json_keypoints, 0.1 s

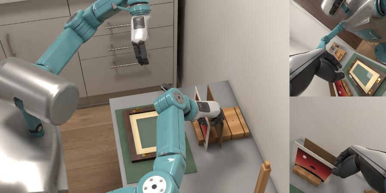R 661 28 137, 17 19 -97, 98 -10 15, 10, tips 15 35 125, 21 60 125, 4 59 126. L 507 232 266, 11 -19 -98, 26 95 -16, 16, tips 15 -32 124, 21 -62 126, 4 -62 125. Base. Camera 306 -767 1176, 13 67 -73, 97 -24 -4
{"right": {"points": [640.5, 5.5, 253.2, 645.8, 30.0, 134.9, 675.4, 26.9, 139.4], "thumb": [14.9, 34.5, 124.6], "index": [21.5, 59.8, 125.4], "middle": [4.2, 59.5, 125.9]}, "left": {"points": [494.0, 255.0, 383.2, 511.4, 249.4, 263.3, 502.1, 215.5, 268.8], "thumb": [15.3, -31.6, 124.4], "index": [20.8, -62.1, 125.7], "middle": [4.1, -62.4, 125.3]}, "base": [0.0, 0.0, 0.000]}

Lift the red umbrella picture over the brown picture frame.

{"right": {"points": [640.7, 5.3, 244.3, 650.6, 29.5, 126.7, 670.6, 27.4, 129.8], "thumb": [14.9, 39.2, 124.5], "index": [21.4, 55.6, 125.3], "middle": [4.2, 53.8, 125.3]}, "left": {"points": [494.2, 254.9, 383.0, 511.5, 249.1, 263.1, 502.3, 215.5, 268.6], "thumb": [15.4, -31.9, 124.6], "index": [20.8, -62.0, 125.7], "middle": [4.1, -62.3, 125.5]}, "base": [-0.1, -0.2, 0.000]}
